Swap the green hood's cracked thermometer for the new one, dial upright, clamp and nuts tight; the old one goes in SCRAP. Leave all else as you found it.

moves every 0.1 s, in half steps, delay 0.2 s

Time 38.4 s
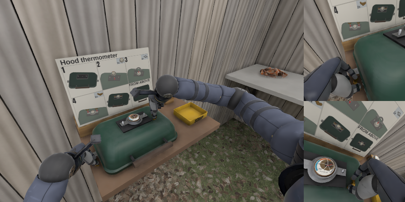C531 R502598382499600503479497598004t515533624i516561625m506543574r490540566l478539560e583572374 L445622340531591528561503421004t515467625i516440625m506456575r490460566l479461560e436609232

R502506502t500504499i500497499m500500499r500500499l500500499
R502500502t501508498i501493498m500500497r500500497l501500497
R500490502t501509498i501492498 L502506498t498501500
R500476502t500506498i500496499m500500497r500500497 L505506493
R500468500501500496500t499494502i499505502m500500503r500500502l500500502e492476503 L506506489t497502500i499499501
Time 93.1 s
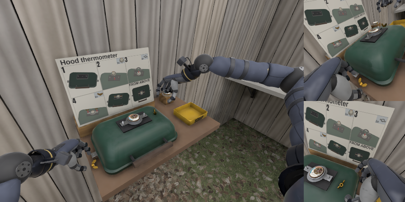C531 R513582395463589474443500582044t515507619i515587620m506544574r490540566l478539560e622547364 L441611333531594518498520402025t515481624i515425626m506456574r490460566l479461560e429601227

L496502503507538509500t500499500i500503500m500500499r500500499l500501500
L497502505508536511500i500499500m500500501r500500501
L499504504508536511500m500500501r500500501l500500501
L501506504505538509500
L501506504505538509500
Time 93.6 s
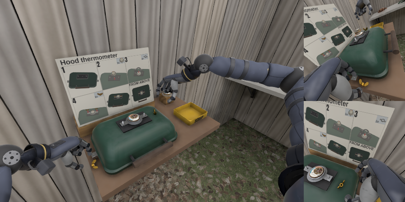C531 R513582395463589474443500582044t515507619i515587620m506544574r490540566l478539560e622547364 L440611334527595514463524411021t515479624i515428626m506457574r490460566l479461560e429599234

L501506506505538509500
L501506506507536509500
L501508504507536509500
L501508504507536509500
L501506506506538511500
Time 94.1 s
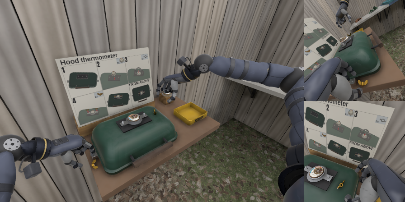C531 R513582395463589474443500582044t515507619i515587620m506544574r490540566l478539560e622547364 L440613335524596511432525431022t515479624i515428626m506457574r490460566l478461560e431596243

L501506506506538511500
L501508504505534509500
L500504502505520505500
L500500500
L500500500500502500500
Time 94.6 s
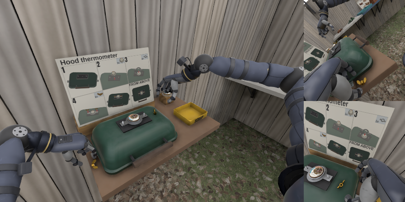C531 R513582395463589474443500582044t515507619i515587620m506544574r490540566l478539560e622547364 L440615336519598510413522456022t515479624i515428626m506457574r490460566l478461560e433592252

hold
L500500500
Lt500495500i500505500
L502504500t500494500i500506500
L504508499500498500500i500506500
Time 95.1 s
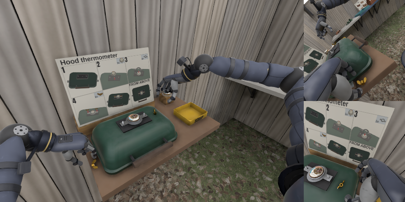C531 R513582395463589474443500582044t515507619i515587620m506544574r490540566l478539560e622547364 L440615336519598510413522456021t515478624i515428626m506457574r490460566l478461560e433592252

L504508501t500495500i500506500
L502508502t500496500
L502508502t500496499i500505499r500500499
L504508501t500498500i500501500r499500500
L504508501r500500501
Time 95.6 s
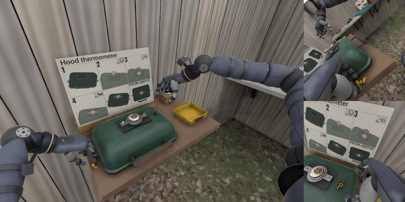C531 R513582395463589474443500582044t515507619i515587620m506544574r490540566l478539560e622547364 L441617336519598510413522456008t515470624i515437626m506457574r490460566l478461560e433593252

L504508501500498500500r500500501
L502510502
L502512502
L504514501
L504516501
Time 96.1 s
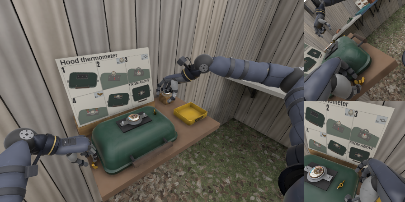C531 R513582395463589474443500582044t515507619i515587620m506544574r490540566l478539560e622547364 L442620337519598510413522455008t515470624i516437626m506457574r490460567l478461560e434595252

L504514501
L502510502
L502508502
L502506500
L500504500
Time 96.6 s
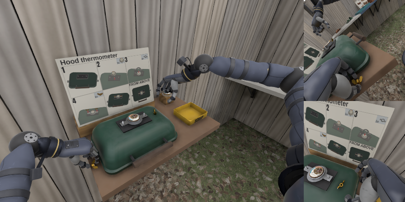C531 R513582395463589474443500582044t515507619i515587620m506544574r490540566l478539560e622547364 L443623337519598510413522455008t515470624i516437626m506457574r490460567l478461560e435596252

hold
L500500500
Lt500495500i500506500
hold
Lt500495500i501507500
Lt500495500i501507500
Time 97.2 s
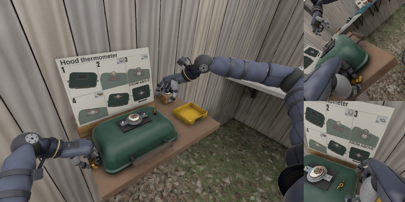C531 R513582395463589474443500582044t515507619i515587620m506544574r490540566l478539560e622547364 L443624338519598510413522455005t515468625i515439626m506457574r490460567l478461560e435596252

Lt500497500i501507499
Lt500496499i500505498r500500499
Lt501492497i502509496m500500498r500500497l501500498
Lt501487495i501507496m500500497
Lt502486495i501506497m500500497r500500497l501500497
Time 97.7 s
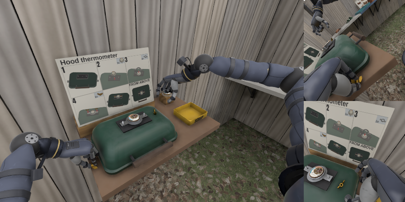C531 R513582395463589474443500582044t515507619i515587620m506544574r490540566l478539560e622547364 L443624337519598510413522455000t515466625i516447626m506457574r490460566l478461560e435596252

Lt502488496m500500497r500500497
Lm500500497r500500497l501500497
hold
Lm500500497r500500497l500500498
Lm500500497l500500498
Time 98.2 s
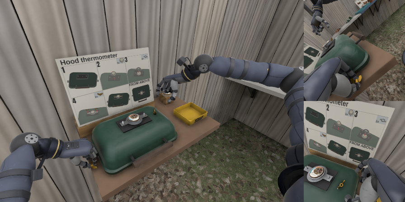C531 R513582395463589474443500582044t515507619i515587620m506544574r490540566l478539560e622547364 L443624337519598510413522455000t515464624i516446625m506456569r490460561l479461555e435596252

L502496500
L502492500m500500497r500499498l500499498
L502488500
L500490500
Lm500499498r500499498l500499499
hold
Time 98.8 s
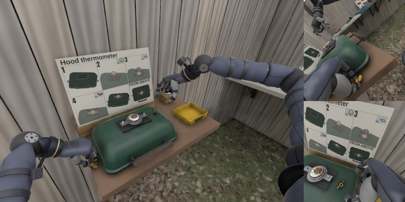C531 R513582395463589474443500582044t515507619i515587620m506544574r490540566l478539560e622547364 L443622338519598510413522455000t515464624i516446626m506456565r490459558l479460552e435596252

hold
L500486500r499498499l500499499
L500472500
L500462500
L502456502
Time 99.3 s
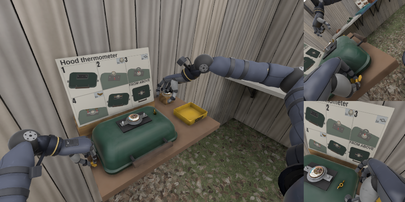C531 R513582395463589474443500582044t515507619i515587620m506544574r490540566l478539560e622547364 L443619338519598510413522455000t515464624i516446626m506455563r490457556l478458551e434595253

L505448505e491472509
L507442507
L507440509
L512442512
L522450523498500502500
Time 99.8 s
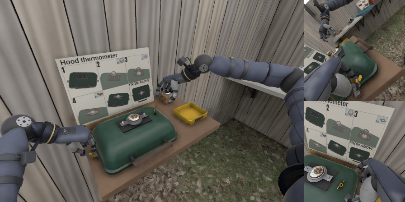C531 R513582395463589474443500582044t515507619i515587620m506544574r490540566l478539560e622547364 L444605339519598510413522455000t515464624i516446626m506455563r490457556l478458551e433588255

L529460532497500505500
L536474539495500507500
L541486544495500509500
L542492546495500509500
L541494544497500509500
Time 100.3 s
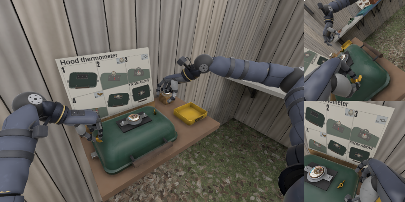C531 R513582395463589474443500582044t515507619i515587620m506544574r490540566l478539560e622547364 L452596348515599507413516454000t515464624i516446626m506455563r490457556l478458551e436581265

L539498541497500509500
L534504535497500509500
L520514523
L507520509
L500520500
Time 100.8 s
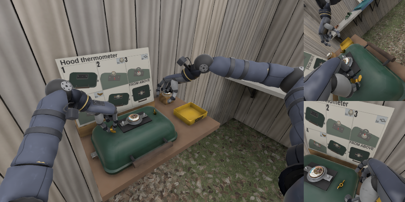C531 R513582395463589474443500582044t515507619i515587620m506544574r490540566l478539560e622547364 L461596358508600504412509454000t515464624i516446626m506455563r490457556l478458551e443576275

L498514498
hold
hold
hold
hold
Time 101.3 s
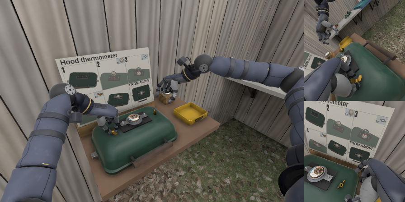C531 R513582395463589474443500582044t515507619i515587620m506544574r490540566l478539560e622547364 L461599358508600504412509454000t515463624i516445626m506455563r490457556l478458551e443578274

Lt501494498i501507497
Lt500498499i500502499
Lt500501500i500499500
Lt500502500i500498500
Lt500504500i500497500
Lt500505501i499496500
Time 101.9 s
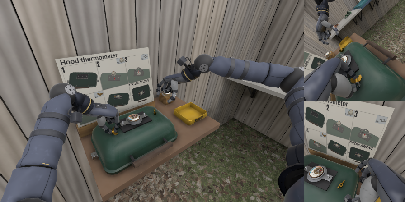C531 R513582395463589474443500582044t515507619i515587620m506544574r490540566l478539560e622547364 L461599358508600504412509454000t515464623i516443626m506455563r490457556l478458551e443578274

Lt500508501i499493500m500501505r500502504l500502504
Lt500509501i499495500m500501504r500501504l500501503
Lt500509501m500501508r500502507l501502506
Lt500508501l501500503
Lt500507501m500499504r500500504l500500503
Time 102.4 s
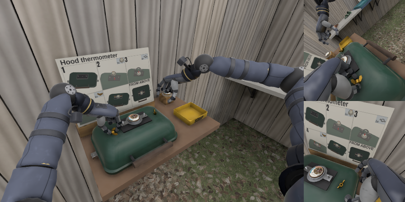C531 R513582395463589474443500582044t515507619i515587620m506544574r490540566l478539560e622547364 L461599358508600504412509454008t515470624i515437626m507456568r490459560l478460554e443578274

L500494498m500500502r500500502l500500502
L500488498t500512501i500495500m500500502r500500502
L500482500500494500500t500515500i500487500r500500502
L500484500500488500500t500508500i500487500m500500502r500500502l501500501
L500488500498478500500t500502500e485502482
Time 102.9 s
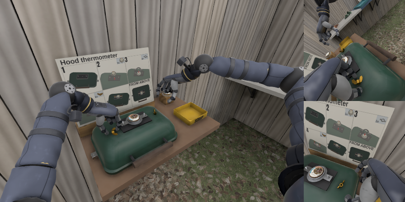C531 R513582395463589474443500582044t515507619i515587620m506544574r490540566l478539560e622547364 L461597358508600504412509453023t515482625i515432626m507457573r490459565l478460558e443577274

L502494500498468500500e480510475
L502496500498464500500t500498500l500501501
L502496500498462500500
L502496500498462500500
L502496500498464500500
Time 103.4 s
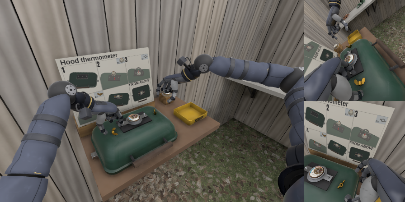C531 R513582395463589474443500582044t515507619i515587620m506544574r490540566l478539560e622547364 L462595358506600504429507430029t515484625i515423626m507457574r490459566l479461560e439579269

L502496500498464500500
L500496500498464500500
L502496500498464500500
L502496500498464500500
L502496500498464500500
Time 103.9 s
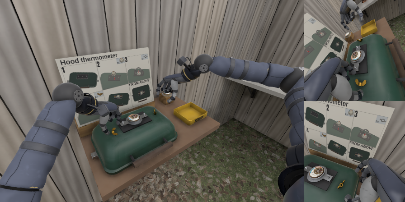C531 R513582395463589474443500582044t515507619i515587620m506544574r490540566l478539560e622547364 L462594358504600504460505409029t515484624i515423626m507457574r490459566l478461560e436581265

L502496502498462500500e493490495
L502494502498462502500
L502494500498464502500
L502496500498464500500
L502496500498464500500
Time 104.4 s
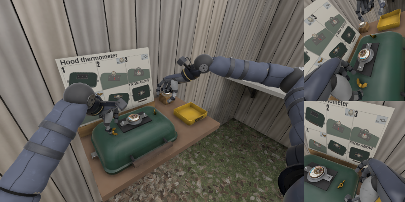C531 R513582395463589474443500582044t515507619i515587620m506544574r490540566l478539560e622547364 L462593358502600503490503401029t515484624i515423626m507457574r490459566l478461560e435579264

L502496500498464500500
L502496502498464500500
L502496502496464501500
L500496500496462501500
L502496500498462502500
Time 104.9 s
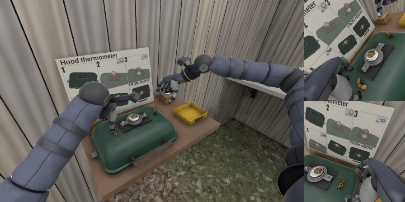C531 R513582395463589474443500582044t515507619i515587620m506544574r490540566l478539560e622547364 L463592358501600502524501403029t515484624i515423626m507457574r490459566l478461560e437577267

L502496500498466502500
L500496500498480500500
L500498500
hold
hold
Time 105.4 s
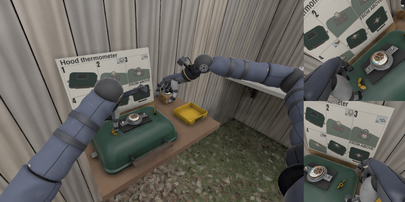C531 R513582395463589474443500582044t515507619i515587620m506544574r490540566l478539560e622547364 L463591358500600500546500411029t515484624i515423626m507457574r490459566l478461560e439576271

L500502500500500502500t500491500i500509500
L502504500502498502500t500488500i500513500
L502506502t500488500i500513500
L500506500502498502500t500490500i500507500
L502504500502498502500t500496500i500505500
L502504500t500497500
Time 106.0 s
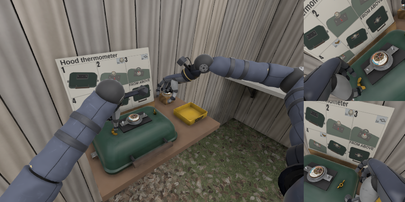C531 R513582395463589474443500582044t515507619i515587620m506544574r490540566l478539560e622547364 L463592359499600501547501412011t515472625i515435626m507457574r490459566l478461560e439576271

L502504502502498502500t500497499i501506499r500500499
L502504502t500498500i500501500r500501500
L502504500502498502500
L500504500
L500504500502498500500i500499500
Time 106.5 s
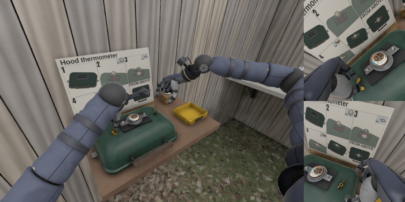C531 R513582395463589474443500582044t515507619i515587620m506544574r490540566l478539560e622547364 L464593359498600503548504413004t515467624i516440626m507457574r490460566l478461560e440577270

L500506500504498501500r500499500
L500512500
L500516500
L502514500
L500510500
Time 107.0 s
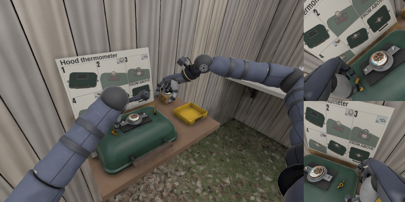C531 R513582395463589474443500582044t515507619i515587620m506544574r490540566l478539560e622547364 L464596359497600506550506413004t515467625i516439626m507456574r490460566l478461560e440579270

L500508498
L500506498
L500506500
L500508500
Lt499501500
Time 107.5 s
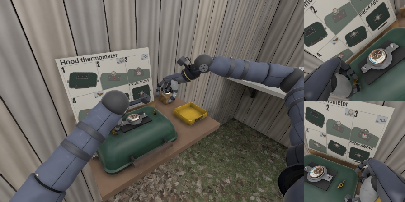C531 R513582395463589474443500582044t515507619i515587620m506544574r490540566l478539560e622547364 L464598359497600506549507413004t515467625i516439626m507456574r490460566l478461560e440580269

L498508498
hold
L498504498t499501500
Li500500499
L498500500
L498494498
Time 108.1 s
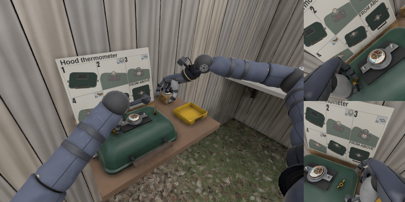C531 R513582395463589474443500582044t515507619i515587620m506544574r490540566l478539560e622547364 L464598359497600506549507413004t515467624i516439626m507456574r490460566l478461560e440581269

L498488498t499506500i499495500
L500480500t500514500i499487501
L502474500t500517500i499483501
L502472500
L500474500i500493500
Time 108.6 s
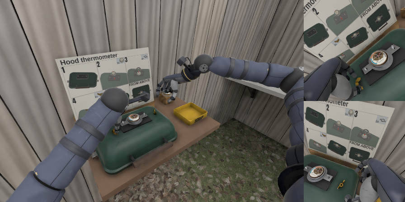C531 R513582395463589474443500582044t515507619i515587620m506544574r490540566l478539560e622547364 L464594359497600506549506413021t515479625i515428626m507456574r490460566l478461560e440579270

L500484500e498484502
hold
hold
hold
hold
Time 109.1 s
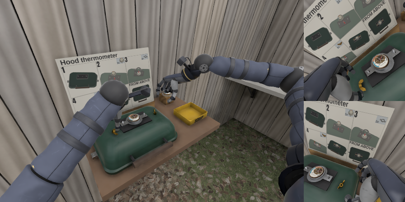C531 R513582395463589474443500582044t515507619i515587620m506544574r490540566l478539560e622547364 L464591359497600505549506413032t515486624i515421626m507456574r490460566l478461560e439576271

Lt500503500i500496500
Lt500511501i500487501
Lt500520500i500479499
Lt501523499i501479498
Li501486497
Lt500509498
Lt500503499
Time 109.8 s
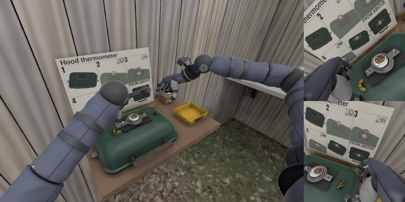C531 R513582395463589474443500582044t515507619i515587620m506544574r490540566l478539560e622547364 L464591359497600505549506413065t515507624i515398625m507456574r490460566l478461560e439576271

hold
hold
hold
hold
L498502500495502507500t500486501i500508500
L498504500492502511500t500483500i500512500
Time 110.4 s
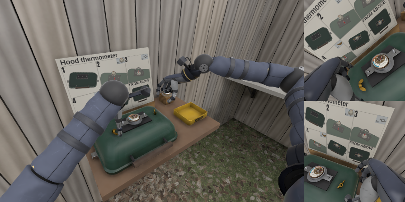C531 R513582395463589474443500582044t515507619i515587620m506544574r490540566l478539560e622547364 L464591359497600505549506413070t515512623i516398625m507456574r490460566l478461560e439576271

L500506500490504516500t500484497
L502508500490504516500t500489491i500511489
L500506500490504516500t500488484i500512482
L498506498490504516500t500492488i500510484
L500506498490504516500t500495492i500502493
